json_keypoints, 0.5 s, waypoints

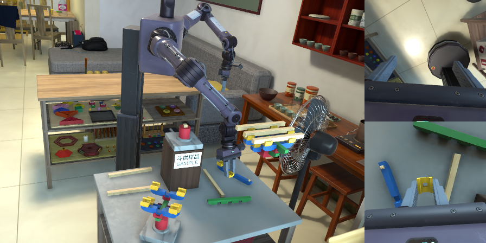R 469 -388 70, 18 -19 -97, -73 -69 0, 27. L 397 332 247, 0 0 -100, 0 -100 0, 110. Base. Camera 349 -1644 854, -9 91 -41, 98 14 10
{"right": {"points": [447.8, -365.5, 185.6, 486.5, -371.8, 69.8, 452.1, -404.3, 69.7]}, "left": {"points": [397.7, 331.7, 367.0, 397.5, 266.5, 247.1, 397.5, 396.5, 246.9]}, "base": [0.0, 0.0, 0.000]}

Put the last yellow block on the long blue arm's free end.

{"right": {"points": [526.2, -338.1, 193.2, 557.2, -349.7, 77.4, 544.9, -365.4, 77.4]}, "left": {"points": [398.6, 331.9, 366.7, 398.3, 266.7, 246.8, 398.3, 396.7, 246.5]}}
